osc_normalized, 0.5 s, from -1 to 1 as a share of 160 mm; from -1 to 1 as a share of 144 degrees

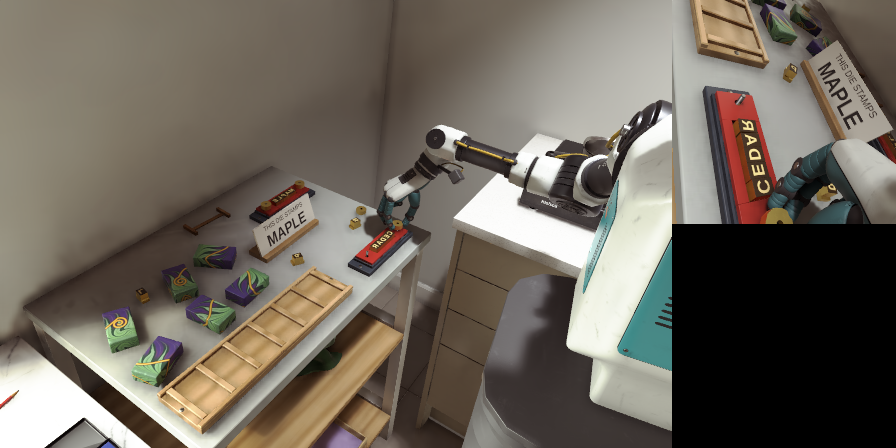R 437 -486 906, -1 0 -100, 79 61 0, 19, tips 15 30 124, 23 65 125, 7 64 125, -10 40 59, -21 40 54. Base. Camera 144 561 1654, 33 -75 -58, -90 -43 4

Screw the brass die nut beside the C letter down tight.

[-0.001, 0.002, 0.003, -0.001, 0.000, -0.272, 0.93, 0.003, 0.025, -0.010, 0.000, -0.010, -0.009, -0.002, -0.016, -0.005, 0.001, 0.008, -0.015, -0.002, 0.007, -0.009, 0.000, 0.000, 0.000]
